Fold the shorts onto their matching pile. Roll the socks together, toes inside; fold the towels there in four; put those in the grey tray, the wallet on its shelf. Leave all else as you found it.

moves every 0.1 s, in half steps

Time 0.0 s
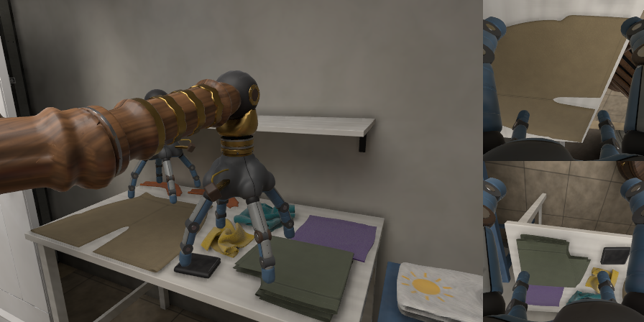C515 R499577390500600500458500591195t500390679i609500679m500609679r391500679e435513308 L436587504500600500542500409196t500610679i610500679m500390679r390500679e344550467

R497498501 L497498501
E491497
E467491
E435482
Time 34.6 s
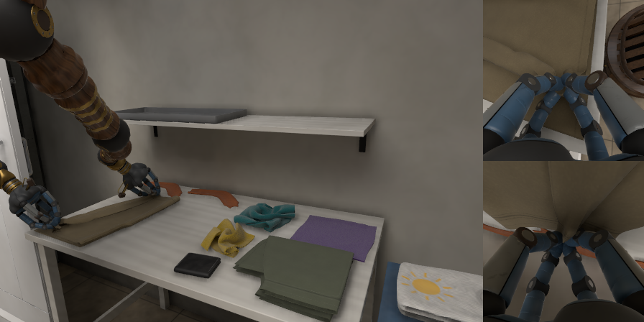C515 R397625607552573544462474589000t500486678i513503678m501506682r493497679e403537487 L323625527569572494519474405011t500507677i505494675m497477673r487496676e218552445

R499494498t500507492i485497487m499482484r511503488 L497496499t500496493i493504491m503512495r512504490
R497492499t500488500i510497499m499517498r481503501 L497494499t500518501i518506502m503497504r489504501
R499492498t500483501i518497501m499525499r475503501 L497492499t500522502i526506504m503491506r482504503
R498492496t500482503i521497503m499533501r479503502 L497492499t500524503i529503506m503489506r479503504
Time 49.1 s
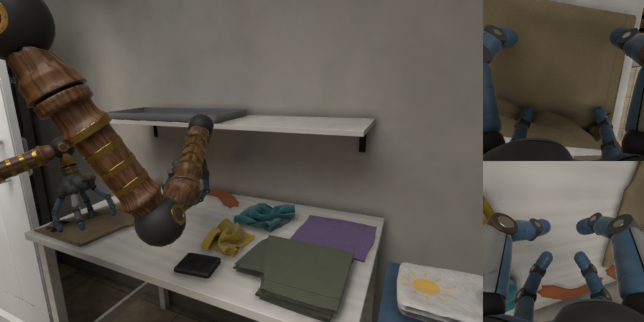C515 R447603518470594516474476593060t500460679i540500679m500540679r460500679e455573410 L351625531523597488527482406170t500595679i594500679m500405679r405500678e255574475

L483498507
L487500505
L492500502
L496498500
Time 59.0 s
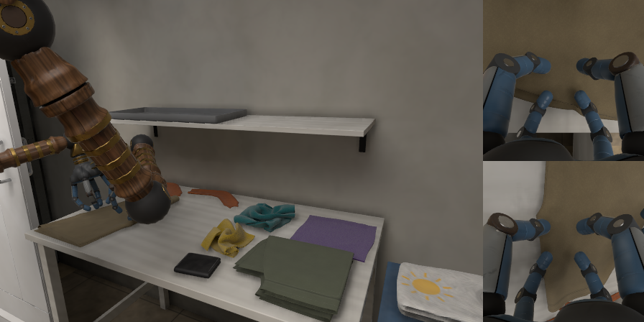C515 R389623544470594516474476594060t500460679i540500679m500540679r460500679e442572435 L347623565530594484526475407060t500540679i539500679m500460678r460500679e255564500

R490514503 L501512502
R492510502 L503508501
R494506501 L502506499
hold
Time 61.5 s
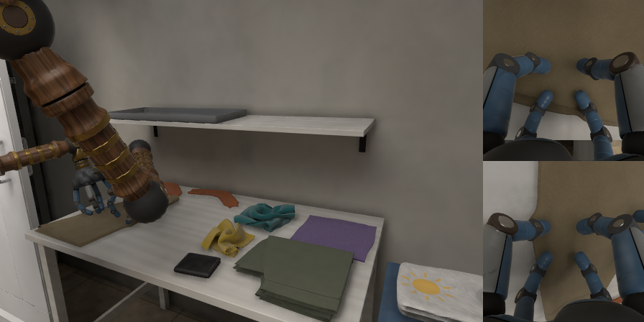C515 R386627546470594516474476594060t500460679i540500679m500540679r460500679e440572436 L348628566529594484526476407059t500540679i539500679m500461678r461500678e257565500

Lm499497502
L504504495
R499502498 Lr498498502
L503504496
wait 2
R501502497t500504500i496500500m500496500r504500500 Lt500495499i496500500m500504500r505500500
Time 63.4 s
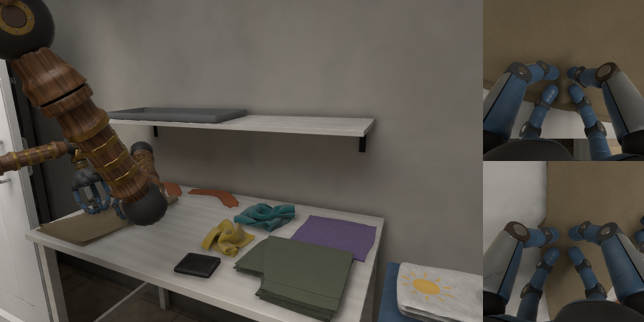C515 R388628544470594516474476594026t500478678i524500679m500524679r476502679e440573434 L346629567530594484526476407024t500520679i523500679m503477679r479502679e256565500

R505506497t500503501i495500500m500495500r505498500 L497504499t500494500i495500500m497505500r505498500
Rt500504501i494500500m500494500r505498500 L497504499t500494500i494500500m497505500r506498500
R503506496t500504501i494500500m500494500r506498500 L497504499t500494500i494500500m497505501r506497500
R504506495t500504500i494500499m500494499r506498499 L497504499t500494499i494500499m497505500r506497499
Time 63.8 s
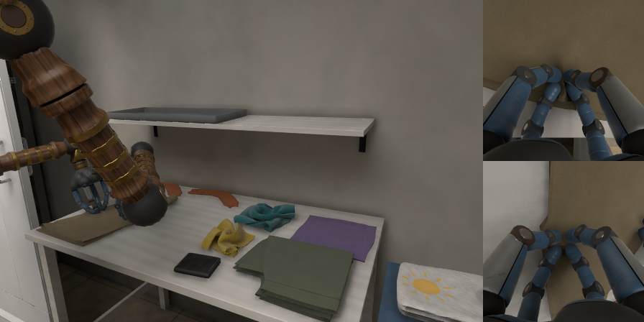C515 R389629544470594516474476594015t500483679i517500679m500518679r480503680e440573434 L345629567530594484526476407011t500513679i517500680m503483679r485503679e256565500

R503506494t500505500i494500499m500494499r506497499 L496504502t500494499i493500499m497505500r506497499
R503506494t500505500i494500500m500494500r506497500 L496504502t500494499i493500499m497505500r506497499
R503506496t500505500i495500500m500495500r505497500 Lt500494499i493500499m497505500r506497499
R503506496t500505500i494500500m500494500r506497500 L497506499t500492499i491500498m497506499r507497499
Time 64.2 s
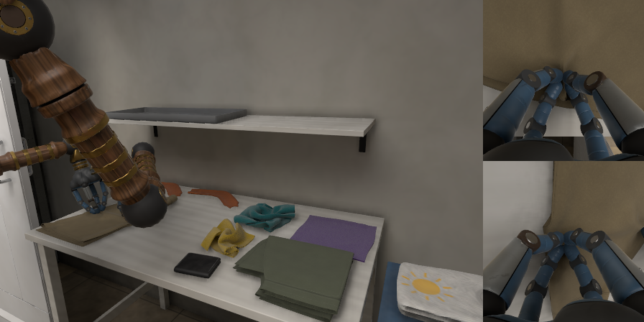C515 R390629544470594516474476594004t500488679i512500680m500512680r486503680e440573433 L345629567530594484526476407005t500511681i515500681m503487680r487503680e255565500

Rt500506499i492500500m500492500r502497499 Lt500491499i496500497m497508499r509497500
Rt500507499i491500500m500491500 L498506501t500490498i496500497m497509500r510497500
Rt500508499i490500498m500489498 L498506501t500491497m497510499r511497498
Rt500513492i478499488m500478487r519496490 Lt500487494i490499495m497513495r512497494
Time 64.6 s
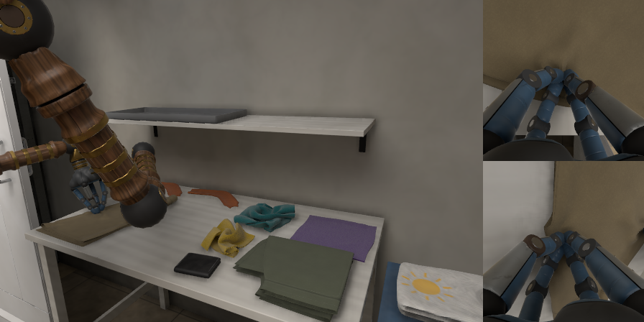C515 R390629543470594516474476594001t500491681i511501684m499511684r485504680e440573433 L345628567530594484526475407003t500512684i514501681m503489683r489503684e255564500

Rt500525482i457499473m501458473r537496476 L497508499t500473485i472499483m497529479r532497480
R500506500t500535472i443499455m502444456r550496460 L497506499t500461475i458498468m496543462r548497463
R499504498i443499455m501445456 Lt500456469i455498461m497549453r555497453
Ri443500454m501446455r549497459 Lm497549455r554498454
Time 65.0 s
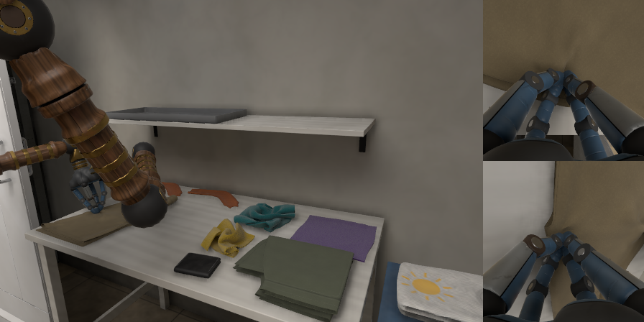C515 R390629544470594516474476594000t500492680i509500684m499507683r487503680e440573433 L344628567530594484526475407000t500509683i508501678m503489682r490502683e255564500

Rr549497459
hold
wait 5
R498500496 L500498500
R498494496 L500492500
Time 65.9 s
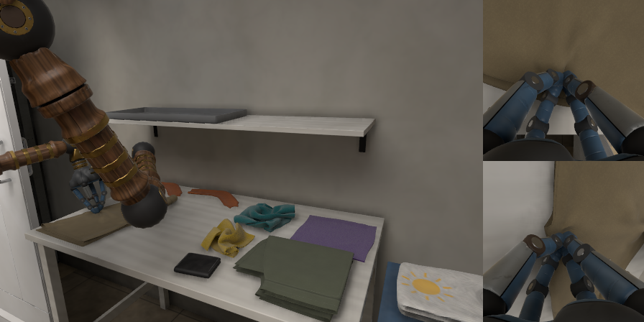C515 R390629544470594516474476594000t500492680i509500683m499507682r487503680e440573433 L344628568530594484526475407000t500509683i508500678m503489682r490501683e255564500

R499484498 L500486500
R499476498 L501476497
R500474496 L500472496
R500474496 L500474496
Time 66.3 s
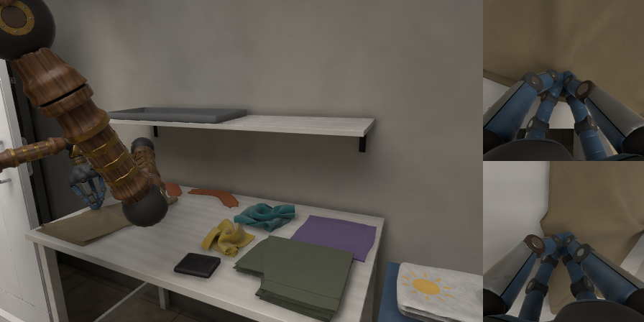C515 R390624544470594516474476594000t500492680i509500683m499507682r490499679e441573433 L344623568530594484526476407000t500508683i508500678m503489682r490501683e254564500

R499474498 L503474496
R499476498r546501460 L504474498
R502478499 L501476497
R502480499 L501480497
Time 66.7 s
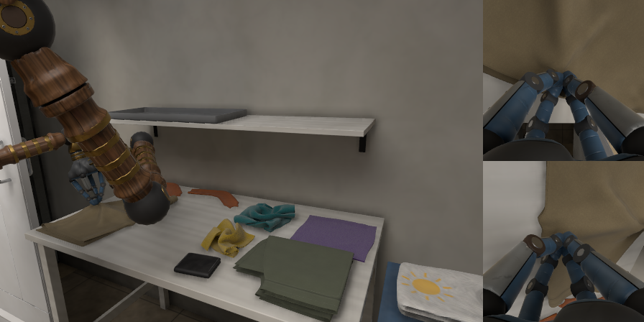C515 R390620544470594516474476594000t500492680i509500683m499507683r489499679e442572434 L345619567530594484526476407000t500508683i508500678m503489682r490501683e253563502

R499484498t500520487i469500475m501472476r528501481 L501486497
R499490498t500518488i472499477m501474478r526500483 L501490497
R501494497t500516489i475499479m500476480r523500485
Rt500516489i473497480r524499484 L499496498
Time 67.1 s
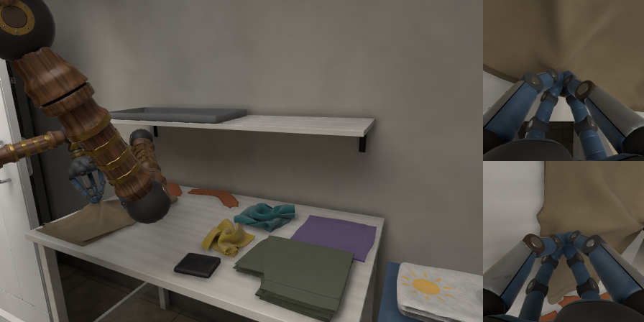C515 R390617544470594516474476594000t500493679i511501681m499509681r489500680e442572435 L345617567530594484526476407000t500508683i508500678m503489682r490501683e253562502

Rt500513491i477497484m501478485r520500487
Rt500507495i487497491m501488492r511500493
Rt500503498i493497495m501494496r505500497 L501498497
Rt500503498m501494496r505501497
R503498496r505501497 L501500497
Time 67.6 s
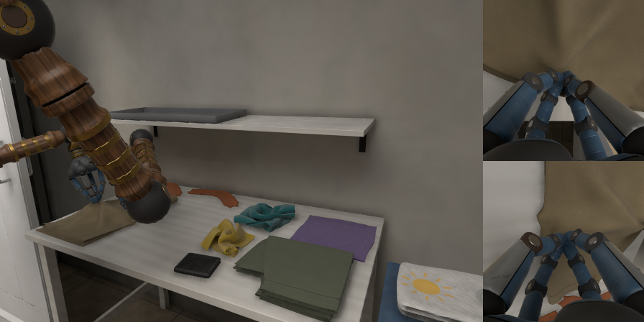C515 R390617544470594516474476594000t500491679i512501681m500510680r487500680e442572435 L345617567530594484526476407000t500508683i508500678m503489682r490501683e253562502

R506498495m501494496 L501504497
R511498494 L501510497
R514496493 L499516498
R518494491 L499522498
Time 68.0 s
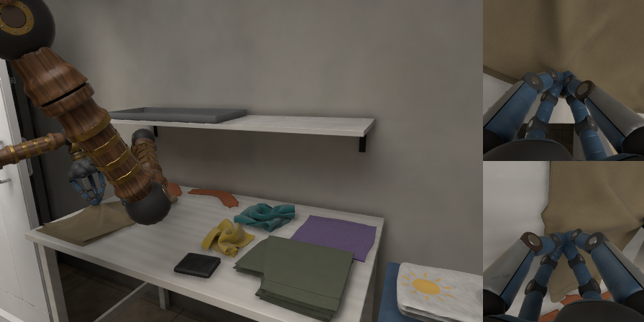C515 R392617543470594516474476594000t500491679i512501681m500510679r487500679e442572434 L344620568530594484526476407000t500508683i508500678m503489682r490501683e253562502

R519494490t500503498i492498496 L501524497
R519496490 L501522497
R517496489r505501498 L499518498
R513496491 L499514498502500499500
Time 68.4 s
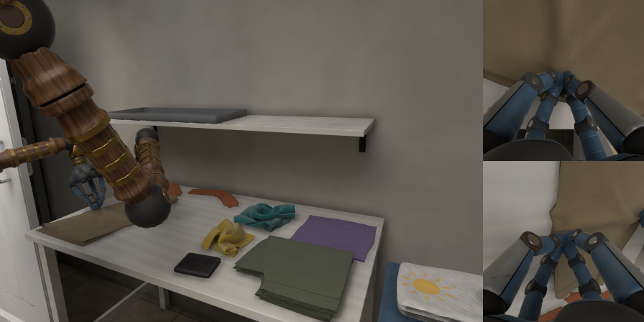C515 R396616541470594516474476594000t500491679i512500681m500510679r487500679e443573431 L344625568530594484526476407000t500508683i508500678m503489682r490501683e254563501

R510496493 L501510497
R506498495e510496502 L501508497
Ri493498496
R504498498r505501497
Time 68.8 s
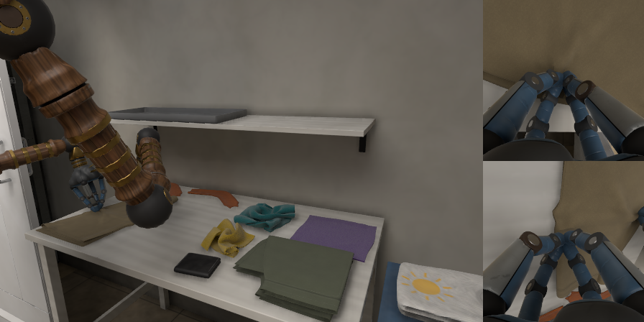C515 R397616541470594516474476594000t500491679i513500681m500510679r487500680e444573431 L344627568530594484526476406000t500508683i508500678m503489682r490501683e254564500

Rm500495497
hold
Rt500501498i495498496m500497497r502501498 Lt500461474i460500466m497547461r551499458
R503498496t500481503i515498502m500517503r483501503 L503498496t500485488i487500486m497519484r521499484
Rt500448505i545498503m500547504r462501503 L504496495t500515498i532500502m497478497r484499496
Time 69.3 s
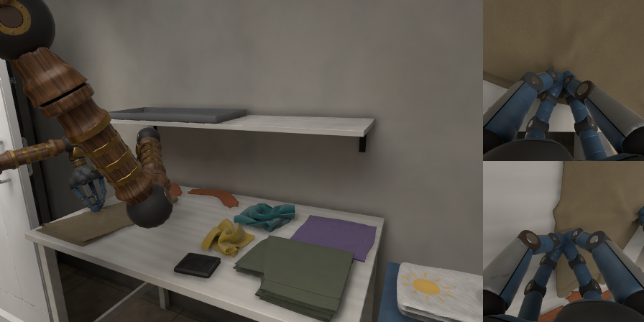C515 R397616541470594516474476594001t500490678i513500680m500510679r486500679e444573431 L344626568530594484526476406001t500508683i508500678m503488682r490501683e254564500

R504500495t500440501i556499500m500558501r443501500 L506496495t500547499i558500502m497446497r444500497
Rt500461496i542500497m500543497r455500498 L506496495t500556499i553500504m497446499r442500497
R503498496t500484495i524501496m500525496 L506496495t500539498i538500500m499457499
R503498496m500510498r491499498 L504498495t500521497m500482499r477500497
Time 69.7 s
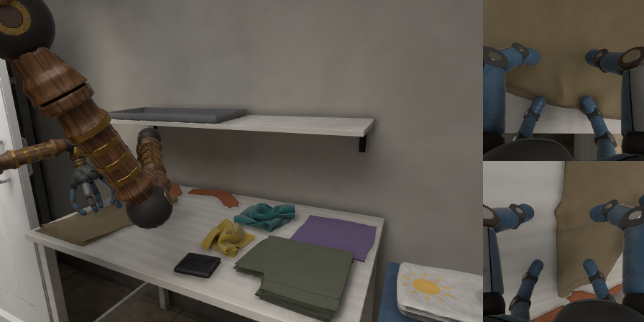C515 R398616540470594516474476594117t500430679i567499680m500567679r430501680e444573430 L346626567530594484526476406105t500561680i562500679m500436679r439500679e255564500

R504498495 L504498495r486500499
Ri501500499r500499499 L504498495m500499500r489500500
R503498496t500501501m501500500r501500500 L504498495
R503500496t500501500m500499500 L503496494
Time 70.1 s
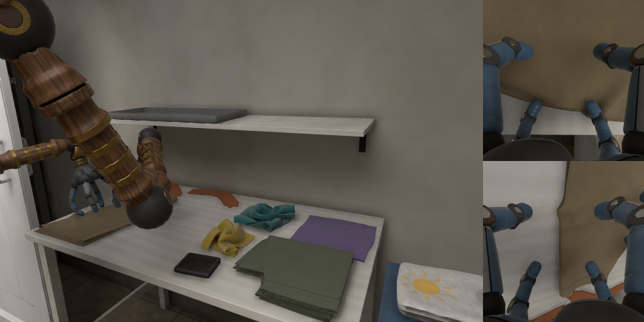C515 R399615540470594516474476594122t500429679i571499679m500571679r429500679e444573430 L347626567530594484526476406120t500569679i570500679m500430679r429500678e255564500

R503500496t500501500i499500500m500499500 L503496494
R503498494 L504498495r496500501
Ri499501500m500499500r501500500 L506498495r498500501
R503498496 L506498495r499500501
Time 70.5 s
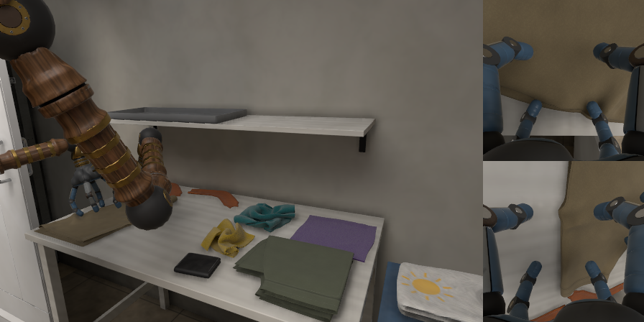C515 R399615540470594516474476594121t500430679i570499679m500570679r429500679e444573429 L348625566530594484526476406120t500570679i570500679m500430679r426500678e256564500

R503498496 L506498495r500500501
R504498495 L504498495499500498500r501500501
R504500495 L504498495r502500500
L506498495r503501500
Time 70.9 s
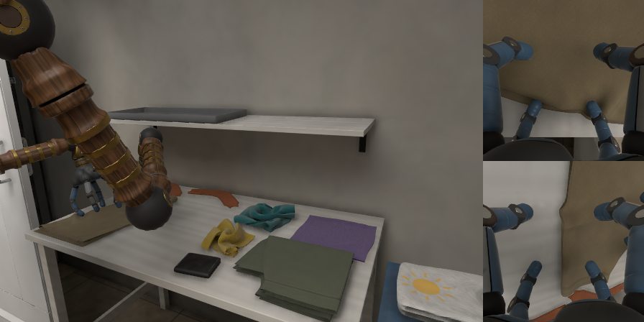C515 R400616539470594516474476594121t500430679i570500679m500570679r430500679e444573429 L348625566530594484526475407120t500570679i570500679m500430679r426499679e256565500

R503498496 L506496495r503501500
R504498495 L506496495r503501500
R504498495 Lr503500500
R504498495 L504498495r502500500
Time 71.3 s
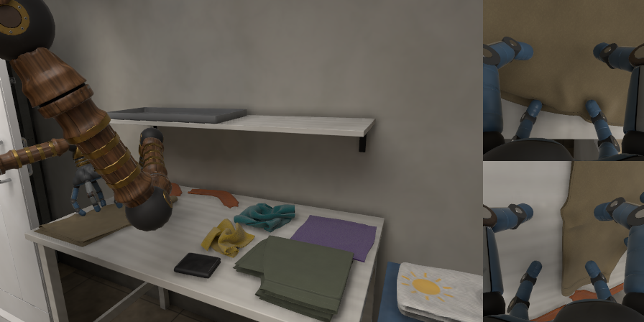C515 R400616539470594516474476594120t500430679i570500679m500570679r430500679e444573429 L350625565531594484526476407120t500570679i570500679m500430679r430500679e256565500

L506496495r501500500
R503498496 L506496495
R503498496 L504498495
R504498495 L504498495
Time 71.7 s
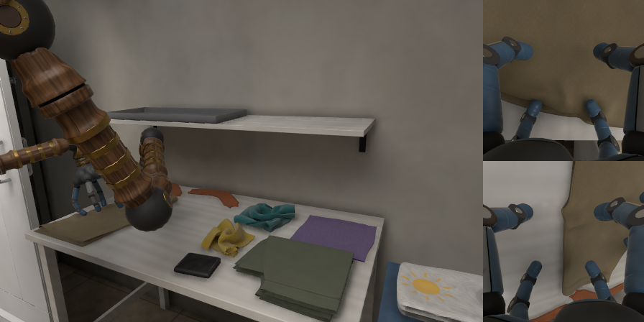C515 R401615539470594516474476594120t500430679i570500679m500570679r430500679e444573428 L351625565531594484526476407120t500570679i570500679m500430679r430500679e257565500

L506496495
R503500496 L506496495
R503500496 L506496495
R504498495
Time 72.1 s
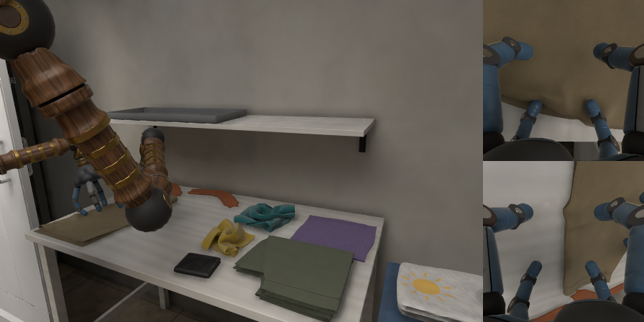C515 R401616538470594516474476594120t500430679i570500679m500570679r430500679e444574428 L352624564531594484526475407120t500570679i570500679m500430679r430500679e257565500

R504498495 L504496495
L506496495
R503498496 L507498496
R504498495 L505498497
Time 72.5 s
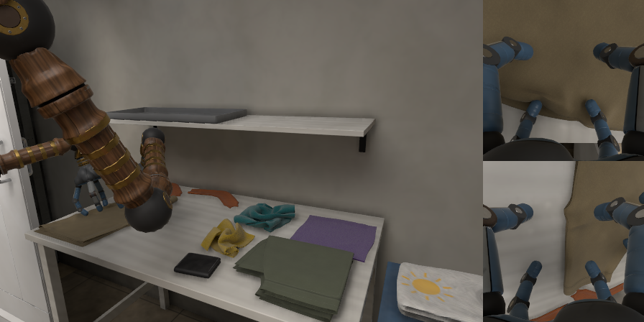C515 R402615538470594516474476594120t500430679i570500679m500570679r430500679e444574428 L353624564531594484526475407120t500570679i570500679m500430679r430500679e258565501

R504498495 L504496495
R504498495 L504496495
L506496495
R503500496 L506496495
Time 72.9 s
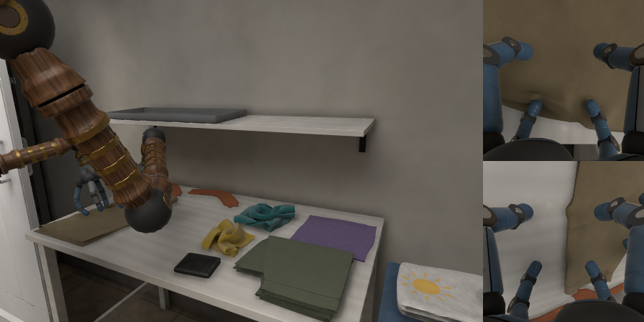C515 R403615538470594516474476594120t500430679i570500679m500570679r430500679e444574427 L354624563531594484526475407120t500570679i570500679m500430679r430500679e258565501

R504500495 L504498495
L504498495
R503498496 L506496495
R503498496 L506496495
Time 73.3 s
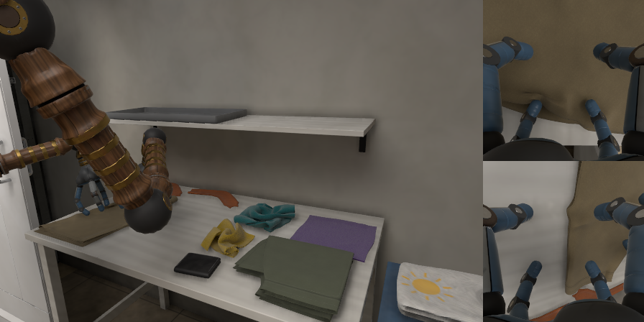C515 R403615537470594516474476594120t500430679i570500679m500570679r430500679e444574427 L355623563531594484526475407120t500570679i570500679m500430679r430500679e259565501

R504498495 L504496495
L504496495
hold
hold
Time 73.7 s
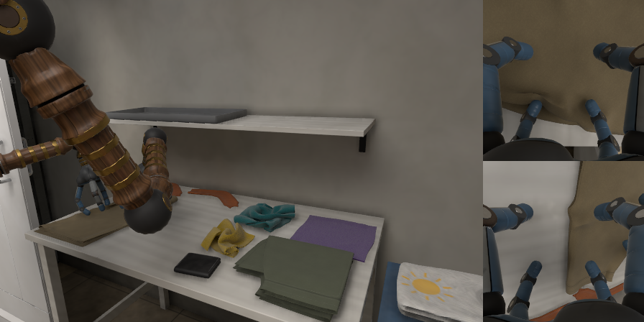C515 R404615537470594516474476594120t500430679i570500679m500570679r430500679e444574426 L356623562531594484526475407120t500570679i570500679m500430679r430500679e259566501

hold
L501502497
L503504496
L503506496
L503506496
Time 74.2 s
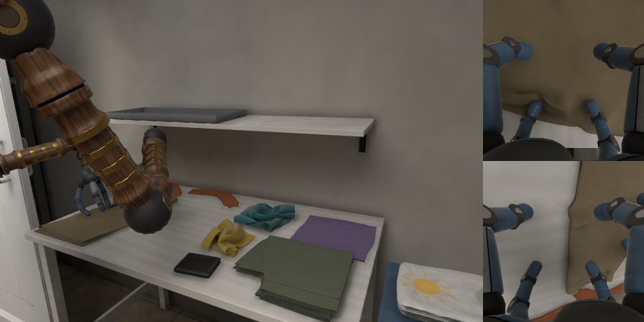C515 R404615537470594516474476594120t500430679i570500679m500570679r430500679e444574426 L356624562531594484526475407120t500570679i570500679m500430679r430500679e259566501

L504506495
L504504495
L503504496
L501504497
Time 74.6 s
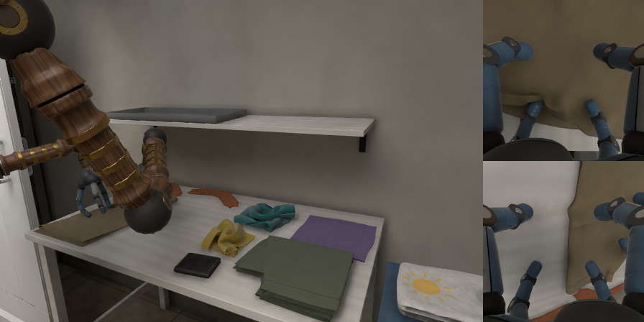C515 R404615537470594516474476594120t500430679i570500679m500570679r430500679e444574426 L356625562531594484526476407120t500570679i570500679m500430679r430500679e260566501

L501504497m500500501
L503504496
hold
hold
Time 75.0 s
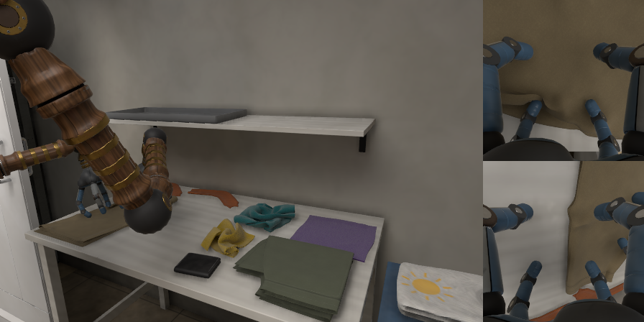C515 R404615537470594516474476594120t500430679i570500679m500570679r430500679e444574426 L356626562530594484526476406119t500570679i570500679m500431679r431500679e260566501

Lr499499500
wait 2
Lt500496500i496500500m500504500r504500500
L499504498t500490500i490500500m500510500r510500500
Lt500488500i488500500m500512500r512500501
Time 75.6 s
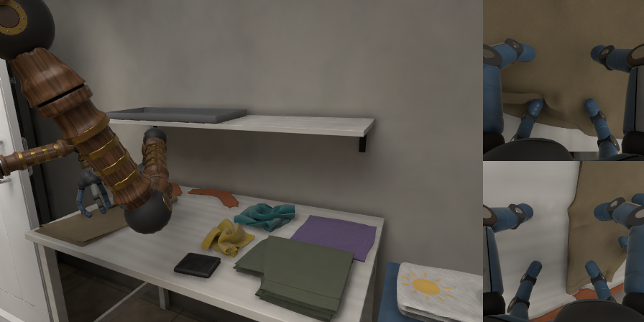C515 R404615537470594516474476594120t500430679i570500679m500570679r430500679e444574426 L356626562530594484526476406107t500563679i564500679m501436679r436501678e260566501

L496504497t500488500i488500500m499512500r512499501
Lt500488500i488500500m499512500r512499500
L497502499t500487500i488500500m499513500r512499500
L498502501t500487500i488500500m499513500r512499500
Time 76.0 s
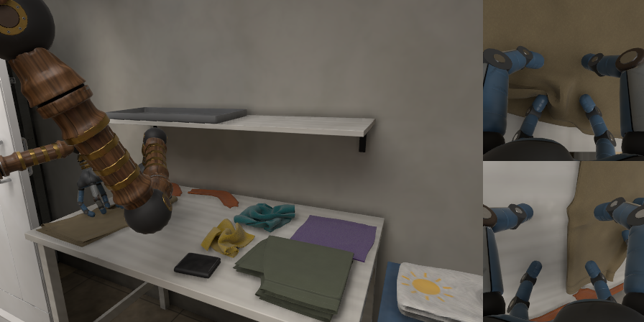C515 R404615537470594516474476594120t500430679i570500679m500570679r430500679e444574426 L355627562530594484526476406077t500547679i549500679m501450679r449501679e260566500

L496500502t500487500i488500500m499513500r512499500
L496500500t500487500i488500500m499513500r512499500
L497500499t500489500i488500500m499514500r512499500
L497500499t500494500i489500500m500507500r512500500
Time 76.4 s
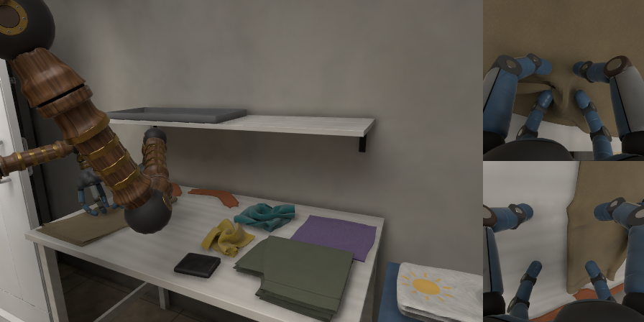C515 R404615537470594516474476594120t500430679i570500679m500570679r430500679e444574426 L355627563531594484526475407047t500531679i535500679m500465680r463500679e259566500

L497500499t500497500i494500500m500507499r506500500
L497500499i499500500m500503499
L497502499i498500500m499504499r503500500
L497504499m499504499
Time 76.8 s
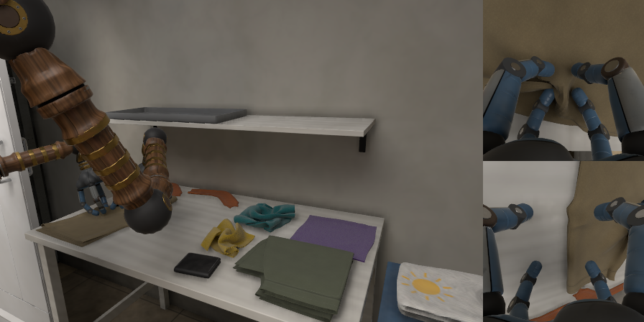C515 R404615537470594516474476594120t500430679i570500679m500570679r430500679e444574426 L354628563531594484526475407042t500530679i531500679m500469679r469501679e259566500

L499506498
L499506498r502499500
L497504499r501498500
L497506499
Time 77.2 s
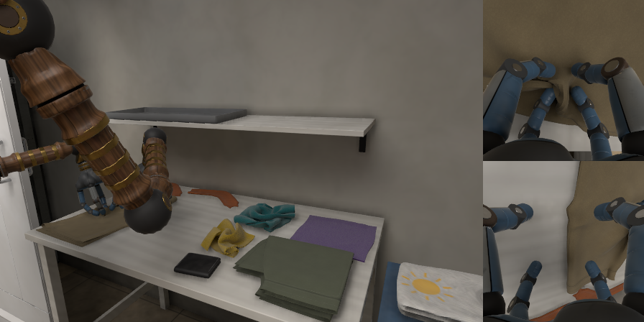C515 R404615537470594516474476594120t500430679i570500679m500570679r430500679e444574426 L353629563531594484526475407039t500530679i530500679m500471679r472502678e259566500

Lr499497500
L498506501r497496501
L498506501r497495501
L497506499m498498501r496495502
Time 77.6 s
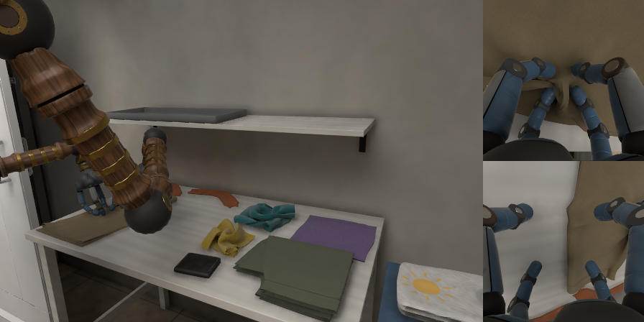C515 R404615537470594516474476594120t500430679i570500679m500570679r430500679e444574426 L353629563531594484526475407037t500530679i530500679m501473678r474503677e259566500

L496508500r495494502
L496508500r494494503
L494508501m497496502r493493504
L494508501i500500499m496495502r492492504
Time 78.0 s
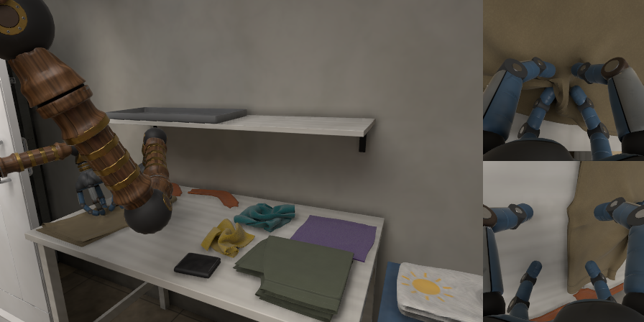C515 R404615537470594516474476594120t500430679i570500679m500570679r430500679e444574426 L352629564531594484526475407037t500530679i530500679m502473677r475503677e259566500

L494508501r490492504
L494508501m495494503r489491505
Lm494493503r488491505
Lr487491506
L496508500m494492503r486491506
